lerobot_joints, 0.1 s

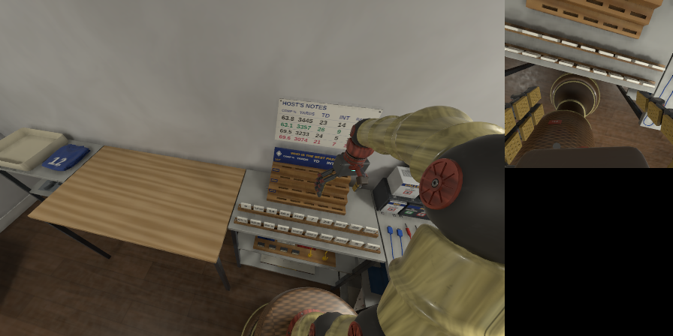R joints 21 -2 21 106 0 55 -21, 470 -170 374, 0 0 -100, 0 -100 0, 132. Torso joints 281. Base. Camera 58 185 991, 67 -5 -74, -8 -100 0
{"j1.pos": 21.5, "j2.pos": -2.4, "j3.pos": 21.0, "j4.pos": 105.9, "j5.pos": 0.0, "j6.pos": 55.4, "j7.pos": -21.5, "grip.pos": 100, "t1.pos": 281.0, "forward.pos": 0.0, "left.pos": 0.0, "turn_left.pos": 0.0}

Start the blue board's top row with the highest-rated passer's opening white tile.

{"j1.pos": 21.5, "j2.pos": -2.5, "j3.pos": 21.0, "j4.pos": 106.0, "j5.pos": 0.1, "j6.pos": 55.3, "j7.pos": -21.6, "grip.pos": 100, "t1.pos": 281.0, "forward.pos": 13.0, "left.pos": 2.8, "turn_left.pos": 0.0}
